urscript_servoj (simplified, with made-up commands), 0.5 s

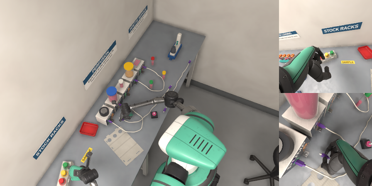R joints 71 36 -64 93 54 -101 143, 571 -144 34, 20 46 -87, 0 -88 -47, 3, tips 18 33 107, 19 58 109, 6 45 65, -10 42 58, -21 41 52. L joints 83 75 -51 110 72 -78 65, 548 318 263, 16 -33 -93, -91 -42 0, 16, tips 17 -25 106, 17 -69 107, 6 -44 74, -10 -41 66, -21 -39 60. Torso joints 216. Base. Camera 44 479 1594, 28 -48 -83, -88 -47 -3
right: servoj([1.2438, 0.6212, -1.1085, 1.6155, 0.9432, -1.7559, 2.5039])
right: rq_move(247)
right: set_thumb([0.018, 0.033, 0.107])
right: set_index([0.019, 0.058, 0.109])
right: set_middle([0.006, 0.045, 0.065])
right: set_ring([-0.010, 0.042, 0.058])
right: set_little([-0.021, 0.041, 0.052])
left: servoj([1.4556, 1.3072, -0.8842, 1.9206, 1.2624, -1.3626, 1.1263])
left: rq_move(212)
left: set_thumb([0.017, -0.025, 0.106])
left: set_index([0.017, -0.069, 0.107])
left: set_middle([0.006, -0.044, 0.074])
left: set_ring([-0.010, -0.041, 0.066])
left: set_little([-0.021, -0.039, 0.060])
set_torso([0.216])
set_base([0.000, 0.000, 0.0000])

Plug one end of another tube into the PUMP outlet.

right: servoj([1.2692, 0.5885, -1.1216, 1.5359, 0.9510, -1.7372, 2.4863])
right: rq_move(255)
right: set_thumb([0.018, 0.037, 0.105])
right: set_index([0.019, 0.054, 0.106])
right: set_middle([0.006, 0.044, 0.066])
right: set_ring([-0.010, 0.041, 0.059])
right: set_little([-0.021, 0.041, 0.054])
left: servoj([1.4525, 1.3075, -0.8861, 1.9195, 1.2613, -1.3592, 1.1261])
left: set_index([0.017, -0.068, 0.107])
set_torso([0.217])
